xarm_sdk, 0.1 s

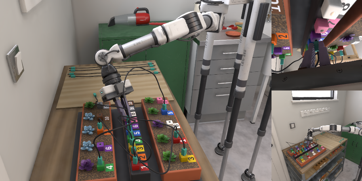R 840 349 100, -14 64 -76, -97 -23 -1, 11. Base. Camera 1076 1047 609, -32 -81 -48, -93 37 -1
arm.set_servo_cartesian([840.1, 348.8, 99.7, -179.3, 40.8, -76.3])
arm.set_gripper_position(83)
base.move(0.0, 0.0, 0.0)

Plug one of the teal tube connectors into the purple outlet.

arm.set_servo_cartesian([840.9, 349.9, 68.8, -180.0, 38.6, -77.2])
arm.set_gripper_position(0)
